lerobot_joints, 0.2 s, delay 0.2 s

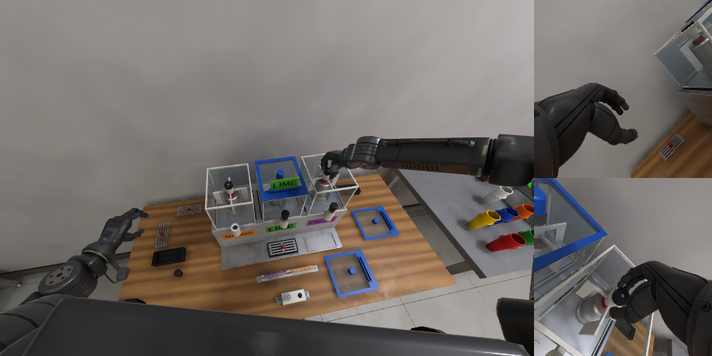R joints 100 45 -126 101 56 -34 60, 565 -181 347, -2 0 -100, 95 33 -2, 35, tips 12 17 104, 20 63 105, 5 65 106, -8 34 50, -18 33 45. L joints -62 40 30 124 142 3 -95, 334 414 316, 56 0 -83, -83 1 -56, 34, tips 13 -16 105, 20 -62 105, 5 -63 105, -8 -34 55, -18 -33 50. Torso joints 911. Base. Head 5 52. Camera 127 5 849, 62 5 -79, 8 -100 0
{"right_j1.pos": 100.3, "right_j2.pos": 44.5, "right_j3.pos": -126.4, "right_j4.pos": 100.7, "right_j5.pos": 56.4, "right_j6.pos": -34.3, "right_j7.pos": 59.6, "right_grip.pos": 44, "right_thumb_x.pos": 11.8, "right_thumb_y.pos": 16.5, "right_thumb_z.pos": 104.3, "right_index_x.pos": 20.2, "right_index_y.pos": 63.5, "right_index_z.pos": 105.4, "right_middle_x.pos": 5.2, "right_middle_y.pos": 65.0, "right_middle_z.pos": 105.5, "right_ring_x.pos": -8.3, "right_ring_y.pos": 34.2, "right_ring_z.pos": 50.2, "right_little_x.pos": -17.8, "right_little_y.pos": 33.3, "right_little_z.pos": 45.4, "left_j1.pos": -62.2, "left_j2.pos": 40.3, "left_j3.pos": 29.6, "left_j4.pos": 123.9, "left_j5.pos": 142.4, "left_j6.pos": 2.5, "left_j7.pos": -94.6, "left_grip.pos": 42, "left_thumb_x.pos": 12.7, "left_thumb_y.pos": -15.7, "left_thumb_z.pos": 104.7, "left_index_x.pos": 20.3, "left_index_y.pos": -62.2, "left_index_z.pos": 105.0, "left_middle_x.pos": 5.3, "left_middle_y.pos": -62.8, "left_middle_z.pos": 105.5, "left_ring_x.pos": -8.1, "left_ring_y.pos": -34.0, "left_ring_z.pos": 55.1, "left_little_x.pos": -18.1, "left_little_y.pos": -33.2, "left_little_z.pos": 49.7, "t1.pos": 911.4, "forward.pos": 0.0, "left.pos": 0.0, "turn_left.pos": 0.0, "pan.pos": 4.5, "tilt.pos": 51.8}

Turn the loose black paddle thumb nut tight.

{"right_j1.pos": 91.8, "right_j2.pos": 47.3, "right_j3.pos": -114.8, "right_j4.pos": 87.9, "right_j5.pos": 109.6, "right_j6.pos": -31.9, "right_j7.pos": -27.0, "right_grip.pos": 39, "right_thumb_x.pos": 12.4, "right_thumb_y.pos": 18.4, "right_thumb_z.pos": 104.4, "right_index_x.pos": 19.8, "right_index_y.pos": 61.0, "right_index_z.pos": 105.4, "right_middle_x.pos": 5.6, "right_middle_y.pos": 61.3, "right_middle_z.pos": 105.5, "right_ring_x.pos": -8.2, "right_ring_y.pos": 33.6, "right_ring_z.pos": 55.4, "right_little_x.pos": -18.1, "right_little_y.pos": 32.7, "right_little_z.pos": 50.0, "left_j1.pos": -62.1, "left_j2.pos": 40.2, "left_j3.pos": 29.5, "left_j4.pos": 123.8, "left_j5.pos": 142.5, "left_j6.pos": 2.5, "left_j7.pos": -94.8, "left_grip.pos": 43, "left_thumb_x.pos": 12.5, "left_thumb_y.pos": -15.4, "left_thumb_z.pos": 104.6, "left_index_x.pos": 20.3, "left_index_y.pos": -62.2, "left_index_z.pos": 105.0, "left_middle_x.pos": 5.2, "left_middle_y.pos": -63.0, "left_middle_z.pos": 105.5, "left_ring_x.pos": -8.2, "left_ring_y.pos": -34.1, "left_ring_z.pos": 54.4, "left_little_x.pos": -17.9, "left_little_y.pos": -33.2, "left_little_z.pos": 49.7, "t1.pos": 912.1, "forward.pos": 0.1, "left.pos": 0.0, "turn_left.pos": 0.0, "pan.pos": 4.5, "tilt.pos": 51.8}
